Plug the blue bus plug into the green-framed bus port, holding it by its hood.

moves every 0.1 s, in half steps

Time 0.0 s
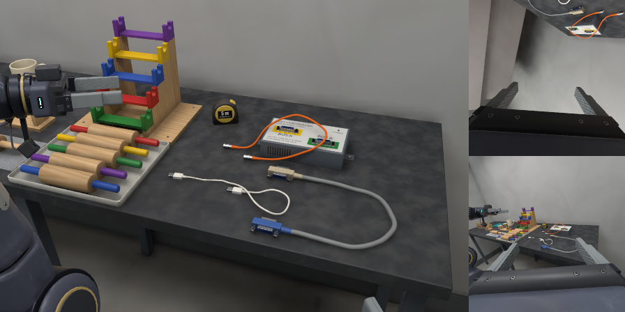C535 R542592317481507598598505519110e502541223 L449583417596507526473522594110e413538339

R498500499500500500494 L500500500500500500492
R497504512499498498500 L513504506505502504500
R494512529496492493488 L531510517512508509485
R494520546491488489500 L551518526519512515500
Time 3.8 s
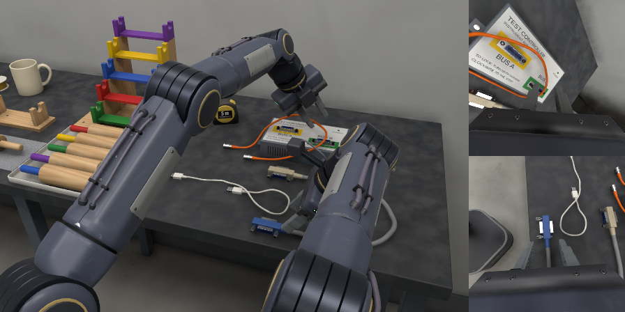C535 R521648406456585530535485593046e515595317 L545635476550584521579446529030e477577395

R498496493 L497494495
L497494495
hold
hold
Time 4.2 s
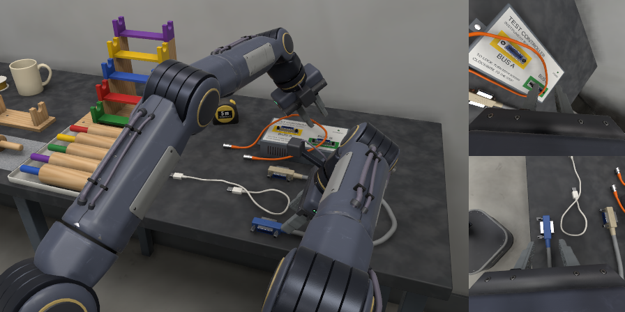C535 R521648406456585530535485593046e515594316 L545634476550584521579446529030e477577395

R499498496 L512520501500500500488
L523538506
L523540506
L515526504
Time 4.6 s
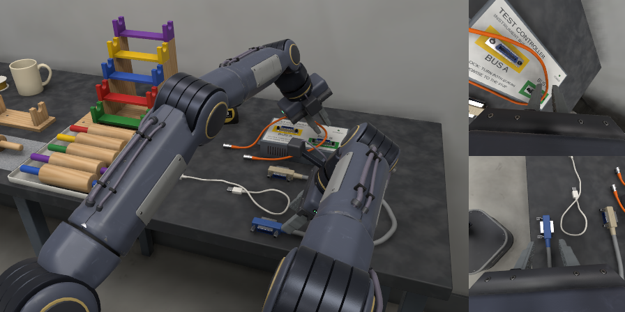C535 R521648406456585530535485593046e515593316 L549641477550584521579446529018e479583397

L508512500
hold
hold
L499496498501500498482
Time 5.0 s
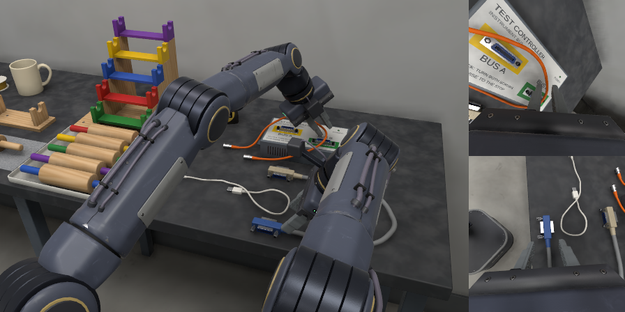C535 R521647406456585530535485593046e515593316 L550642478550584521579446529011e480585398

hold
hold
hold
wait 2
L487494501
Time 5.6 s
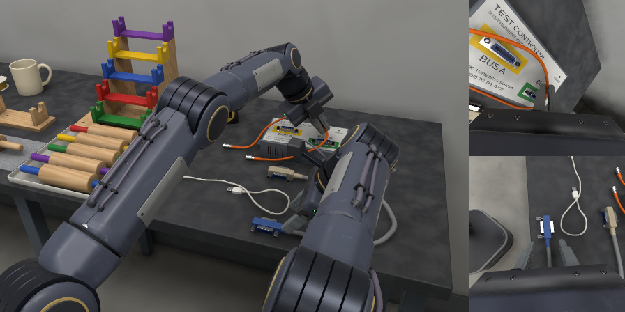C535 R521647406456585530535485593046e515593316 L550642478551584521579445529004e480585398

L476490504
L467490508
L463494507
L465498507
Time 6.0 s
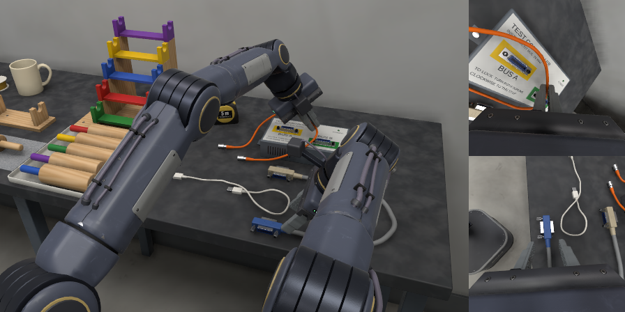C535 R521647406456585530535485593046e515593316 L544641480551584521579445529004e477582399

L469502506
L476504504
L483504502
L490502499
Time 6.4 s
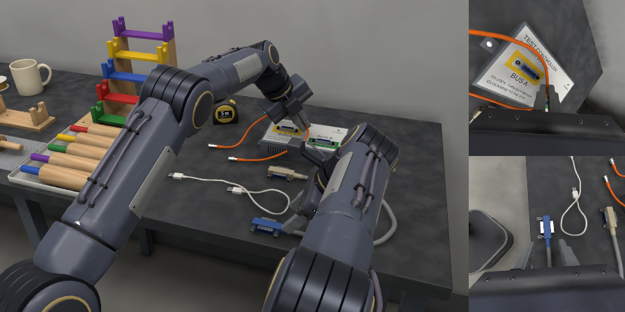C535 R521647406456585530535485593046e515593316 L539643481551584521579445529004e474580399

hold
hold
hold
L494496498
L489494501500500500515
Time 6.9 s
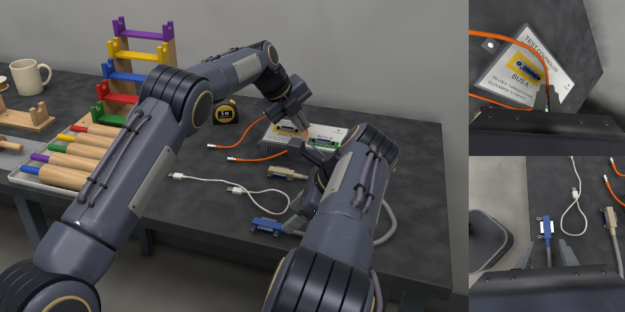C535 R521648406456585530535485593046e515593316 L538643481551584521579445529004e474580399

hold
hold
L499498496
hold
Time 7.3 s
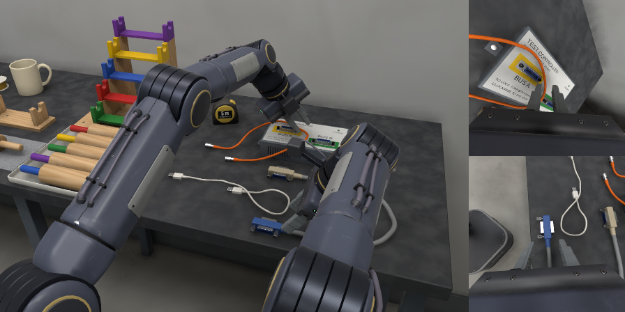C535 R521647406456585530535485593046e515593316 L537642482551584521579445529019e473580400

hold
hold
R491516502500500500486
R484530506
R481534509
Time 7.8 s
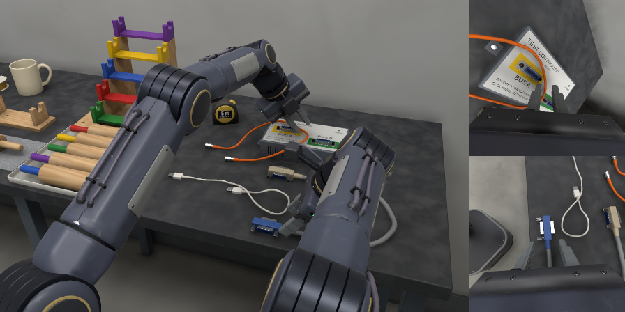C535 R520651407456585530535486593046e515595317 L537642482551584521579445529019e473580400

R483528508502500499500
R488522505
R489514501
hold
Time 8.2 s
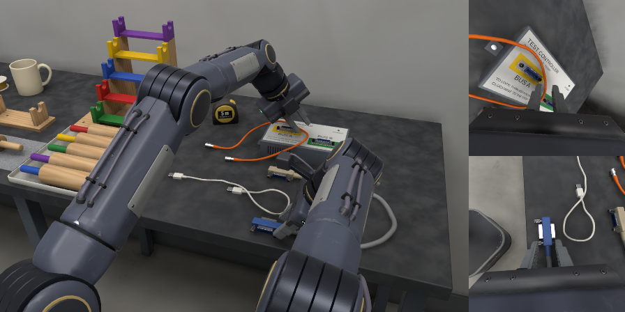C535 R517656409457585530535485592032e513597318 L537642482551584521579445529019e473580400

R497500497
R499500498500500500468
hold
hold
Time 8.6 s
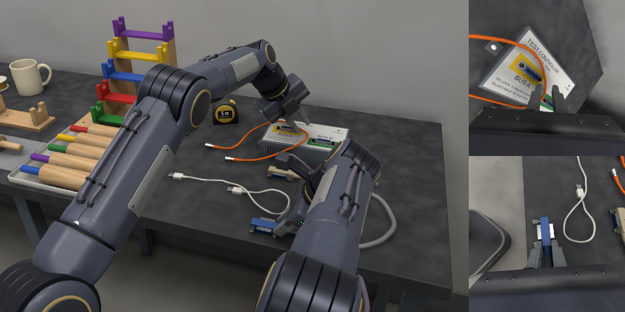C535 R517656409456585530535485593017e513597318 L537642482551584521579445529019e473580400

R499500496
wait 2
R499492496 L481472485506504491500
R499482496 L465448468513508481500
R497470495 L453438446518510474500e422398458
